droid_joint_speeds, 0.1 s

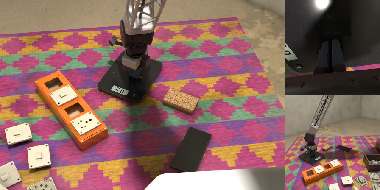R joints -8 83 38 30 0 28 129, 956 128 34, 1 0 -100, 86 -52 0, 4. Camera -10 212 1018, 66 -8 -75, -8 -100 3

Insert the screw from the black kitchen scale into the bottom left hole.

[-0.01, -0.30, 0.25, 0.18, 0.32, -0.48, 0.24, 1.00]
